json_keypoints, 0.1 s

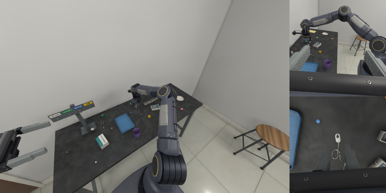R 594 -422 93, 8 -2 -100, 29 -96 5, 25. L 393 109 452, -12 -98 -15, -99 11 5, 110. Base. Camera 38 -55 780, 58 -49 -65, -64 -77 0
{"right": {"points": [584.1, -419.3, 212.9, 587.4, -400.9, 92.3, 600.2, -443.8, 94.4]}, "left": {"points": [407.4, 226.9, 470.6, 328.6, 116.5, 455.6, 457.6, 101.9, 449.1]}, "base": [0.0, 0.0, 0.000]}

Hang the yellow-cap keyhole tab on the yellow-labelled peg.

{"right": {"points": [594.6, -423.4, 175.2, 587.8, -402.7, 55.1, 602.5, -445.0, 55.4]}, "left": {"points": [407.5, 226.7, 470.5, 328.6, 116.4, 455.6, 457.6, 101.6, 449.2]}}
